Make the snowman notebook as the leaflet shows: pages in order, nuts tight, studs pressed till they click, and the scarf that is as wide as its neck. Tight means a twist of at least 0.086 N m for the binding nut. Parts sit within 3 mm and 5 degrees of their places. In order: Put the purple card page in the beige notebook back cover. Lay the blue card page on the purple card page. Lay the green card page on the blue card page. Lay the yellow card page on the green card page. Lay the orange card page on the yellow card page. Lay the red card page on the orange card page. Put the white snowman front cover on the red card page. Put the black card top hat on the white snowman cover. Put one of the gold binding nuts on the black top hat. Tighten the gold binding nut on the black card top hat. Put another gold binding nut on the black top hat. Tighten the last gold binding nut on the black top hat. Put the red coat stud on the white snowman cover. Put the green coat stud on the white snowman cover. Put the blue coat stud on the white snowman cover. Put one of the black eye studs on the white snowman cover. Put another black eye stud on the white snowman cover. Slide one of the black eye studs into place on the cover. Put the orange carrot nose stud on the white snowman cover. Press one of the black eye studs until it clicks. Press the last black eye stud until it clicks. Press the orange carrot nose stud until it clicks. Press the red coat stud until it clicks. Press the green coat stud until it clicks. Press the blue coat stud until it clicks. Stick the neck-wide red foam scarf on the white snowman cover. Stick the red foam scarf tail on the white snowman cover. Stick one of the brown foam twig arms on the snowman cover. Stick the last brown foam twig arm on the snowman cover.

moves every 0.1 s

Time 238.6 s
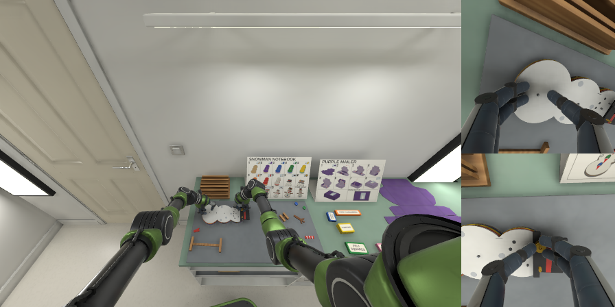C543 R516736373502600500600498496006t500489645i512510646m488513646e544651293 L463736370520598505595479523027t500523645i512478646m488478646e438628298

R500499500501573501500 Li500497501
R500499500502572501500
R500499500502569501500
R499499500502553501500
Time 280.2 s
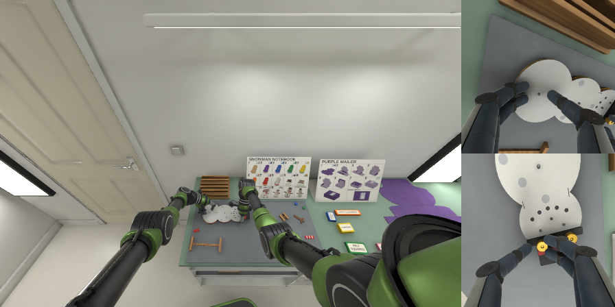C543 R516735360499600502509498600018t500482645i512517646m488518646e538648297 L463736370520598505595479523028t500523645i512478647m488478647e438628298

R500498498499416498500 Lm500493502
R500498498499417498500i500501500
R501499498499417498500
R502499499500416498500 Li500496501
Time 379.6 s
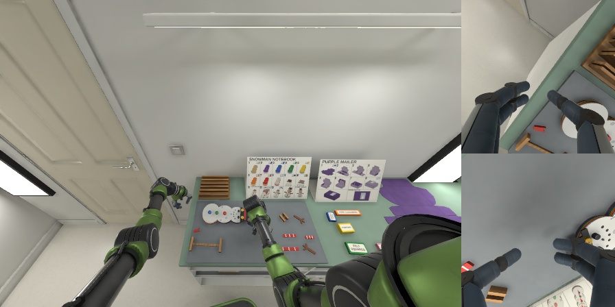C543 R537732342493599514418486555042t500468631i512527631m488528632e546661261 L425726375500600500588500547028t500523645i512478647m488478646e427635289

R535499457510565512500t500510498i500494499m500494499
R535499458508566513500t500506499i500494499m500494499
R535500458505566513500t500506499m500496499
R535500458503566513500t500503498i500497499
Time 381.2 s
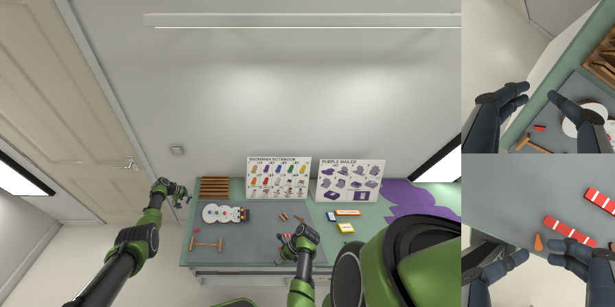C543 R567738308502600507584495554024t500479630i512520631m488520630e544661237 L425726375500600500588500547028t500523645i512478647m488478646e427635290

hold
hold
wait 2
R501504499498500500500
R501509499496500501500
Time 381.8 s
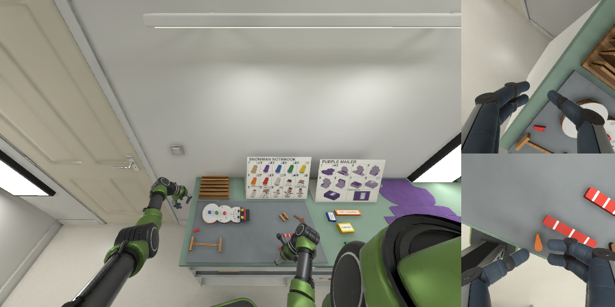C543 R567739308502600506584495554024t500479630i512520631m488520630e544661238 L425726376500600500588500547028t500523645i512478647m488478646e427635290

R501516499494500501500
R500519499494500502500
R500517499
R500513499
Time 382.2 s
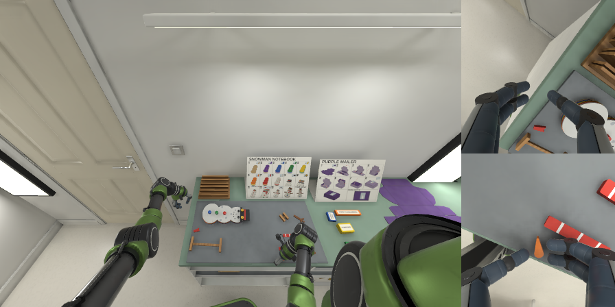C543 R567744308500600501584500554024t500479630i512520631m488520630e546662242 L425726375500600500588500547028t500523645i512478647m488478646e427635290

hold
hold
R500501499
Rt500504500i500495500m500496500
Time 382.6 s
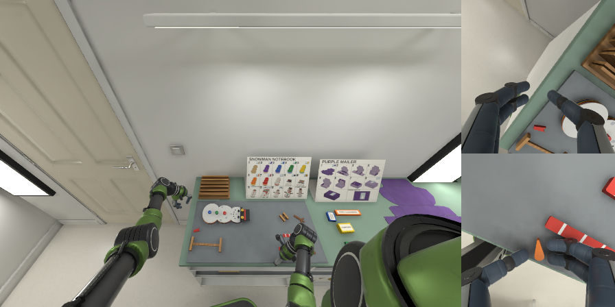C543 R567746308500600500584500554023t500480629i512520631m488520630e547662243 L425726376500600500588500547028t500523645i512478647m488478646e427635290

Rt500505500m500495500
Ri500495499
Rt500504500i500494499m500495500
Rt500504501i500495500m500495500
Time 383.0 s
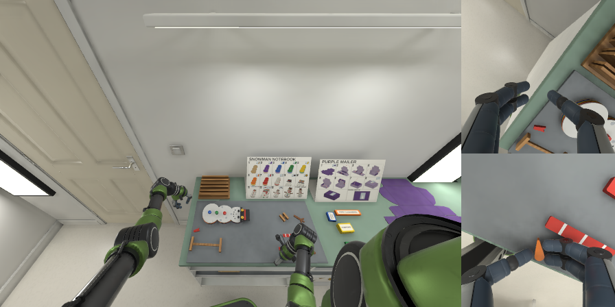C543 R567746308500600500584500554012t500485629i512514630m488514630e547662243 L425726376500600500588500547028t500523645i512478647m488478646e427635290

Rt500504501i500495500m500495500
Rt500504501i500495500m500495500
Rt500499500i500495500m500501500
Rt500502499i500499499m500498499
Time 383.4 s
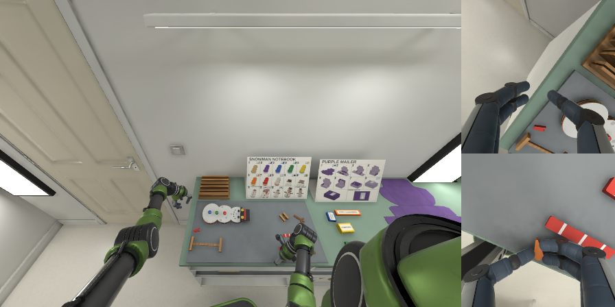C543 R567746308500600500584500554008t500487630i512510631m488513631e547662243 L425726376500600500588500547028t500523645i512478647m488478646e427635290

Rt500503497i500499498m500497497
Rt500504498m500496498
hold
hold
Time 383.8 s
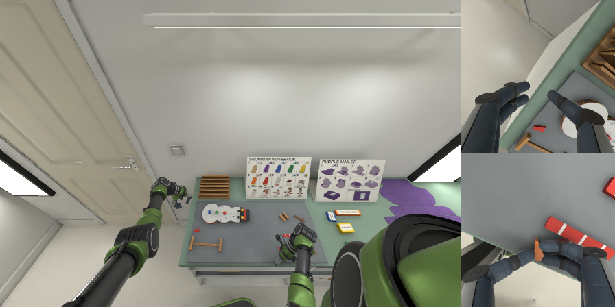C543 R567746308500600500584500554007t500487628i512510630m488512630e547662243 L425726376500600500588500547028t500523645i512478647m488478646e427635290

R500497499
R499493499502500499500
R496483502507495498500
R490472507513489496500
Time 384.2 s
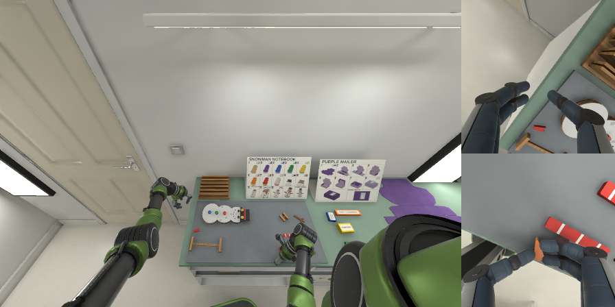C543 R566743308501600504583497556007t500488629i512511630m488512631e546662241 L425726375500600500588500547028t500523645i512478647m488478646e427635290

R479465517519475494500
R469464527521463492500
R459472537519450491500
R452482544514442491500
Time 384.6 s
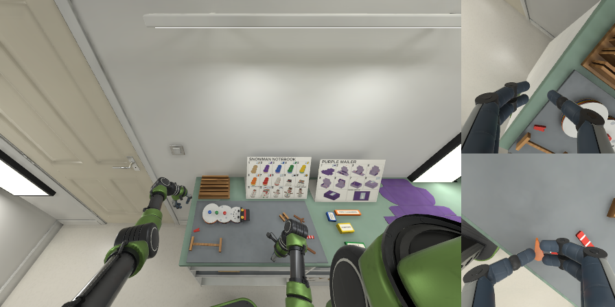C543 R557733318503597525554477581007t500488629i512511630m488512631e546661234 L425726376500600500588500547028t500523645i512478647m488478646e427635290

R448490549509438489500
R446496551505436488500
R445498552503436487500
R445498552500435486500
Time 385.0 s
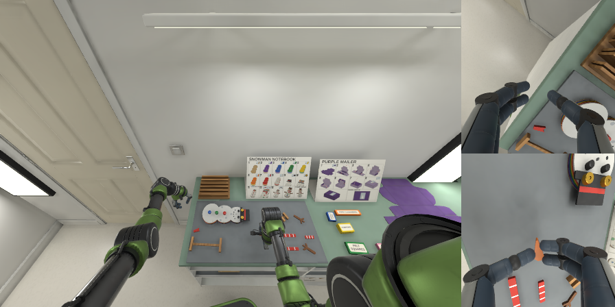C543 R540732334496595531488469594007t500488629i512511630m488512631e550662245 L425726375500600500588500547028t500523645i512478647m488478646e427635290

R445498552497436485500
R445498552494436485500
R445499552491436485500
R446500551488437486500
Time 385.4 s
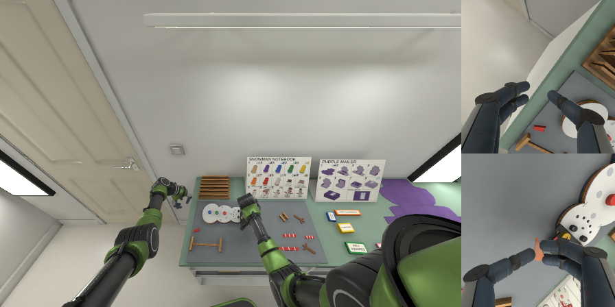C543 R524732350493598521426481565007t500488629i512511630m488512631e544661266 L425726375500600500588500547028t500523645i512478647m488478646e427635289

R449505548486441487500
R455509543485446489500
R465512533488458491500
R476511522491470494500
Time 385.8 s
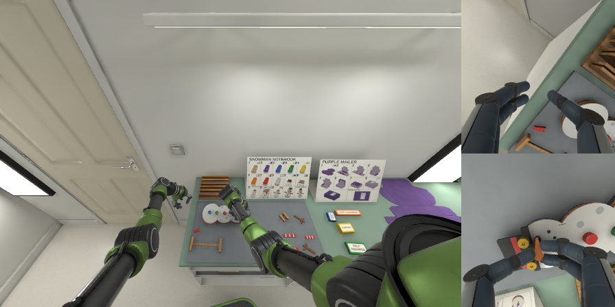C543 R510735363499600503402498517007t500488629i512511630m488512631e531651288 L425726375500600500588500547028t500523645i512478647m488478646e428635289

R487507511495482497500
R494503504
hold
hold
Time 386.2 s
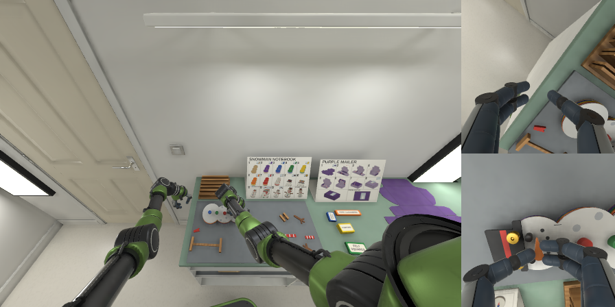C543 R508737365500600500400500506007t500488629i512511630m488512631e526647294 L425726375500600500588500547028t500523645i512478647m488478646e427636289

hold
Rt500502500i500498500m500495498
hold
R500500499500501500500
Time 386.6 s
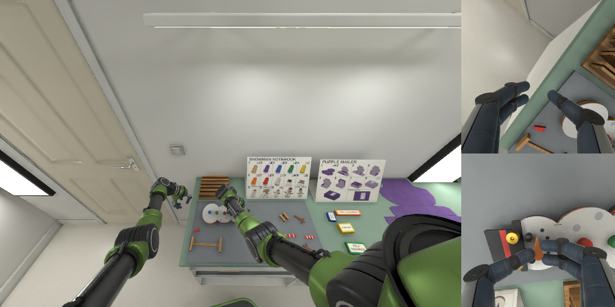C543 R508737365500600500400500506007t500487629i512510631m488512631e526647294 L425726375500600500588500547028t500523645i512478647m488478646e427635289

R500501499500502500500
R500503499500503500500
R500505499500504500500
R500506499500504500500
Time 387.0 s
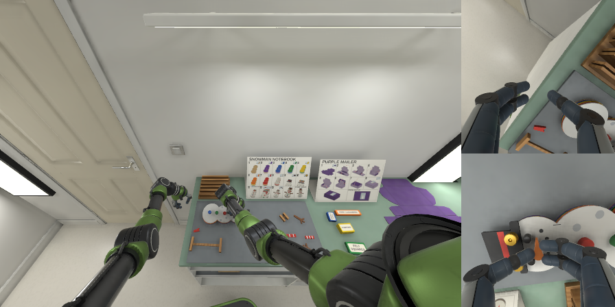C543 R507738365500600500400500509007t500487630i512510631m488512631e526646296 L425726375500600500588500547028t500523645i512478647m488478646e427635289

R500507499
R500505499
R500504499i500499500m500497498
Rt500501500m500499500
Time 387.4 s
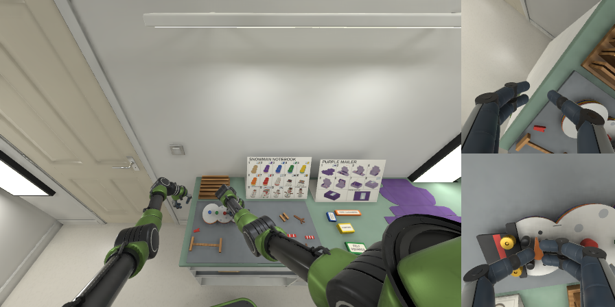C543 R507740365500600500401500511007t500487630i512510631m488512631e525644298 L425726375500600500588500547028t500523645i512478647m488478646e427635289

Rt500499500i500501500m500501500
Rt500498500i500502500m500502500
Rt500496500i500504500m500504500
hold
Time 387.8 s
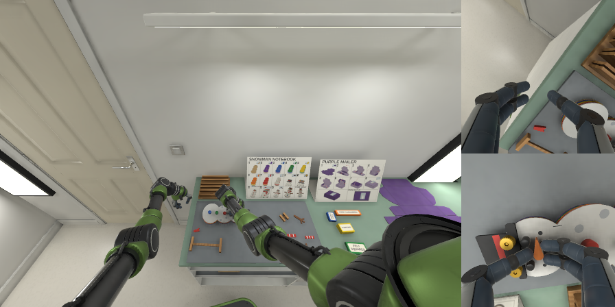C543 R507740365500600500401500511013t500484630i512513631m488515631e524644299 L425726375500600500588500547028t500523645i512478647m488478646e427635289

Ri500504500
hold
Rm500500499
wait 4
R502498498
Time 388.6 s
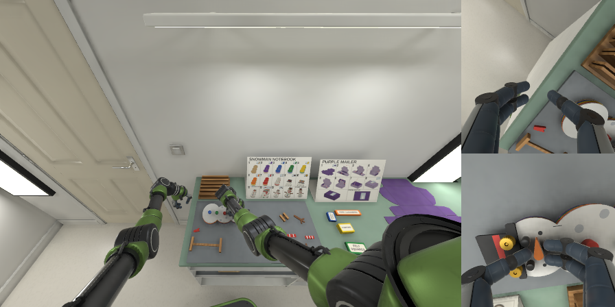C543 R507740365500600500401500511016t500482630i512516631m488516630e524644299 L425726375500600500588500547028t500523645i512478647m488478646e427635289

hold
hold
hold
hold
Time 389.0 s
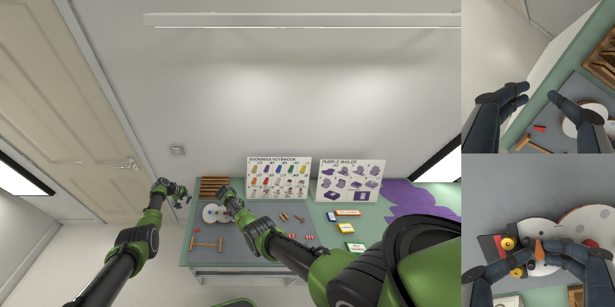C543 R507740365500600500401500511016t500482630i512516631m488516630e525644298 L425726375500600500588500547028t500523645i512478647m488478646e427635289

R501492498
R501484499
R501471499
R500462499
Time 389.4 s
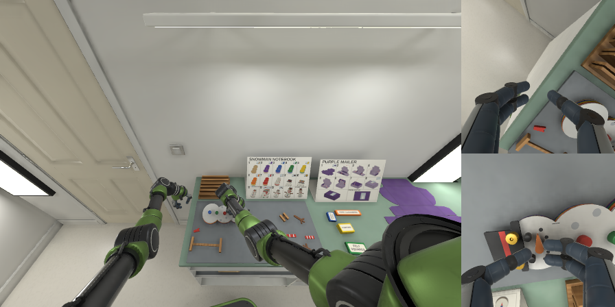C543 R508735365500600500401500511016t500482630i512516631m488516630e526646295 L425726375500600500588500547028t500523645i512478647m488478646e427635289

R501467498
R500479498500501500500
hold
hold
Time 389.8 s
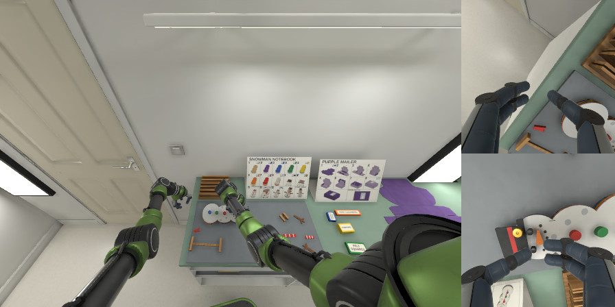C543 R507729365500600500401500512016t500482630i512516631m488516630e528648292 L425726375500600500588500547028t500523645i512478647m488478646e427635289

hold
hold
hold
hold
B501504498
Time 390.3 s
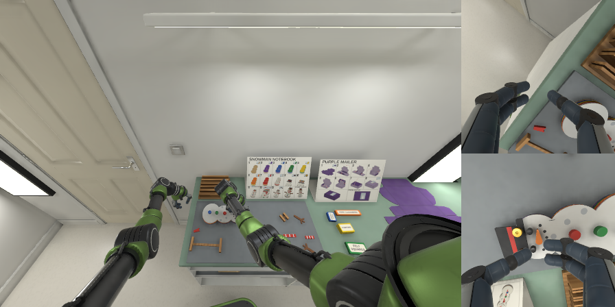C543 R507728365500600500401500512016t500482630i512516631m488516630e528648292 L425726375500600500588500547028t500523645i512478647m488478646e427635289

R501499499 B503515492
R500499499 B506530484
B509542477
B511549474
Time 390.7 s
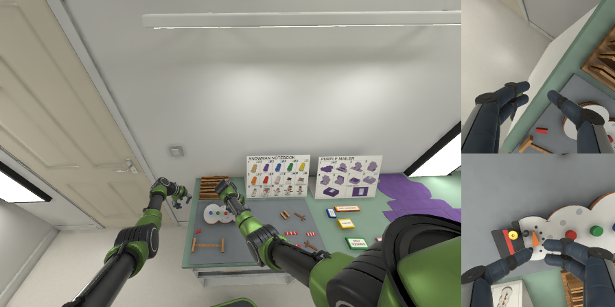C543 R505728365500600500401500512016t500482630i512516631m488516630e524648293 L423725375499600500588500547028t500523645i512478647m488478646e424635289

B512549474
B510542477
B507529483
B503513492
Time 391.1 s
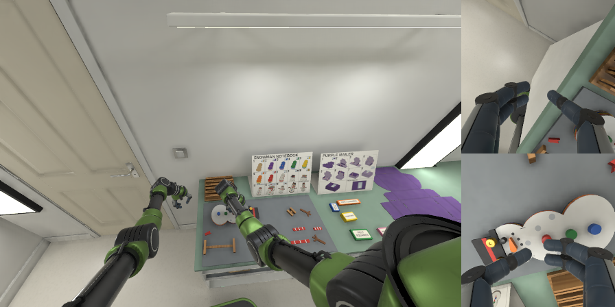C543 R510728365501600500401501512016t500482630i512516631m488516630e532648292 L427727375501600500588499547028t500523645i512478647m488478646e432635289

hold
hold
hold
hold
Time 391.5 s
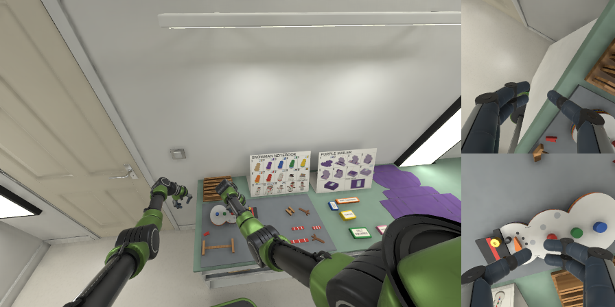C543 R507728365500600500401500512016t500482630i512516631m488516630e526649292 L424726375500600500588500547028t500523645i512478647m488478646e425636289

hold
hold
hold
hold
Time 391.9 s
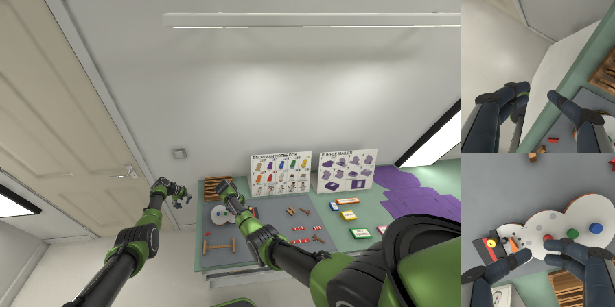C543 R508728365500600500401500512016t500482630i512516631m488516630e529648292 L426726375500600500588500547028t500523645i512478647m488478646e429635289

hold
hold
hold
hold
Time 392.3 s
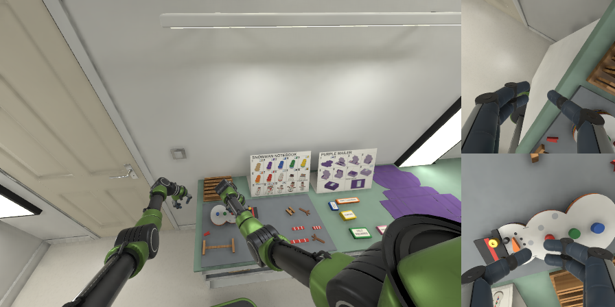C543 R507728365500600500401500512016t500482630i512516631m488516630e527648292 L425726375500600500588500547028t500523645i512478647m488478646e427635289

hold
R511502512500489508500t500493499i500507499m500508500
R521505524500479515500t500485499i500516499m500516500
R523505524501479514500t500478510i500523510m500523511
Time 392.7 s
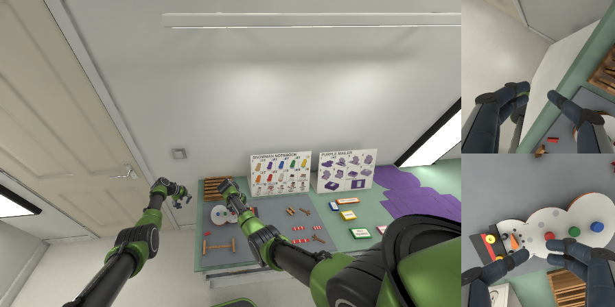C543 R510729368494600499400494503028t500476629i512522630m488522631e530649292 L425726375500600500588500547028t500523645i512478647m488478646e428635289

hold
R507501506501494504500
hold
Rt500499501
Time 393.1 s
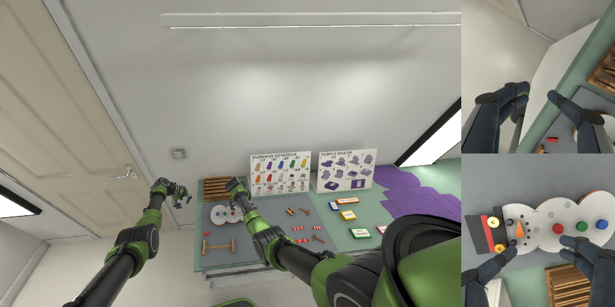C543 R513730372486599499401486491064t500459640i512540641m488540641e533650292 L425726375500600500588500547028t500523645i512478647m488478646e427635289

hold
hold
hold
R503501499
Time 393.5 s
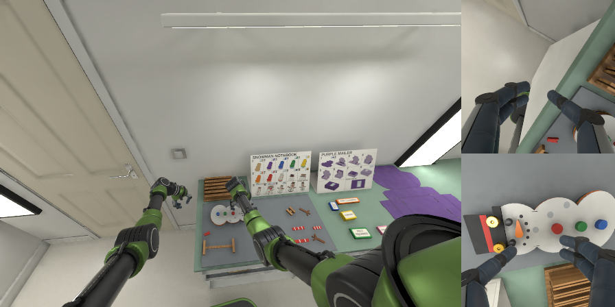C543 R513730372486599499401486491064t500459640i512540641m488540641e533650292 L425726375500600500588500547028t500523645i512478647m488478646e428635289

R504504499
R503507499
R502509499
R501510498
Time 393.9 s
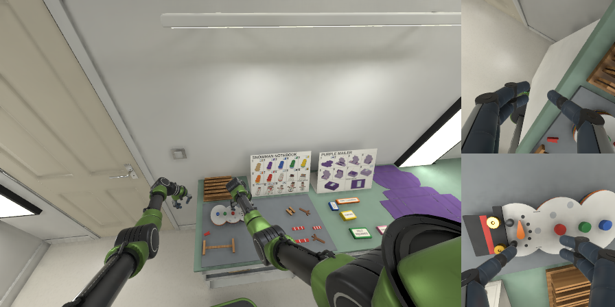C543 R513732372486599499401486491064t500459640i512540641m488540641e533649293 L425726375500600500588500547028t500523645i512478647m488478646e427635289

R501511497
R501511497
R501510496
R500510496
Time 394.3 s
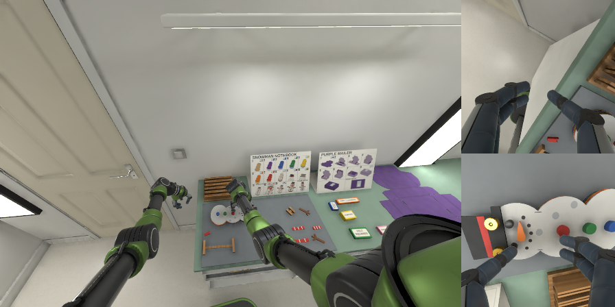C543 R514734372487599499401487492064t500459639i512540641m488540641e533649294 L425726375500600500588500547028t500523645i512478647m488478646e427635290

R499510496
R501508497
R503508497
Rt500498502
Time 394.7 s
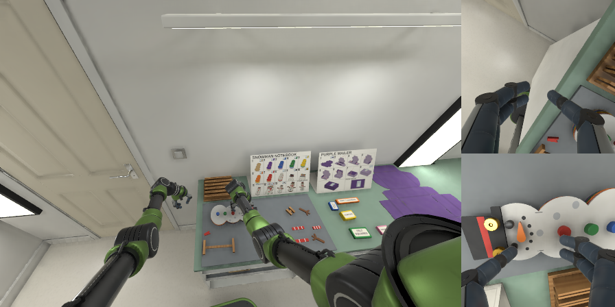C543 R514735373488599500401488491063t500460639i512540641m488540641e532649295 L425726376500600500588500547028t500523645i512478647m488478646e427635290

R501506497
R499500498t500496503
R498494499
R499491499
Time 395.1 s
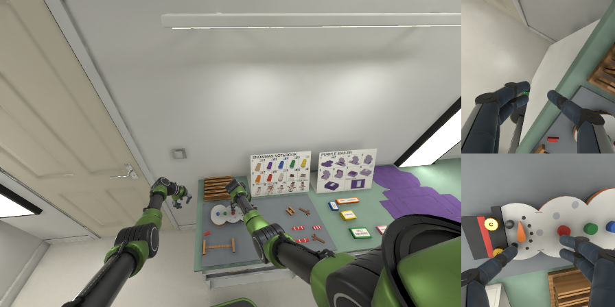C543 R514734372488599499401488492063t500459640i512540641m488540641e532649295 L425726376500600500588500547028t500523645i512478647m488478646e427635290

R500489498
R501490489
R502493479t500501499
R502496471
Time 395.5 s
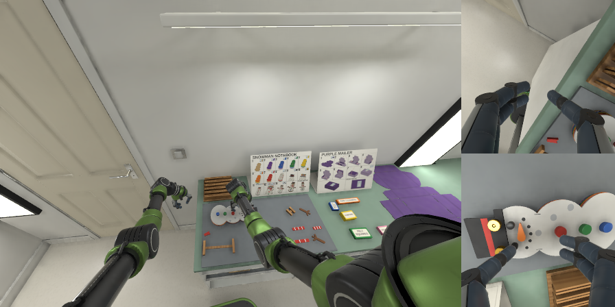C543 R514732370486599499401486491066t500457641i512540641m488540641e534651290 L425726375500600500588500547028t500523645i512478647m488478646e427636288

R502498469
R501502477t500501499
R501506486
R501510494
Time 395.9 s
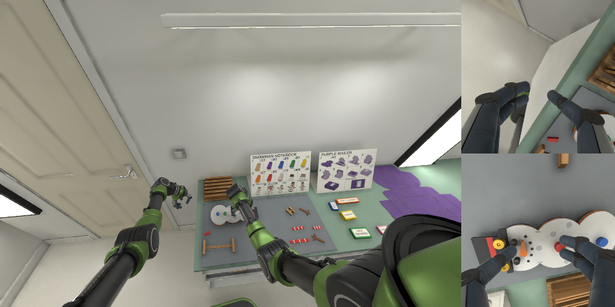C543 R514732363486599499401486491064t500459640i512540641m488540641e536655283 L425726375500600500588500547028t500523645i512478647m488478646e427635289

R501512496
R501512497
R501510496
R499510496t500499501
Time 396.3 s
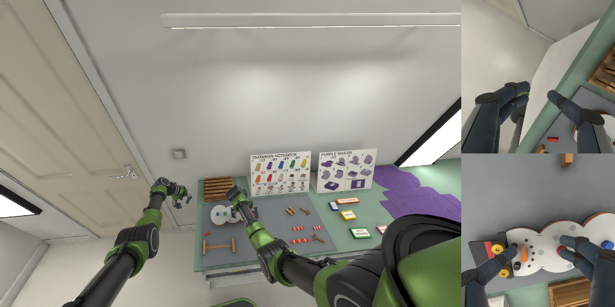C543 R514734362487599499401487491063t500460639i512540641m488540641e536655283 L425726375500600500588500547028t500523645i512478647m488478646e427635289

hold
R501508497
R504508497
R503508497t500498502
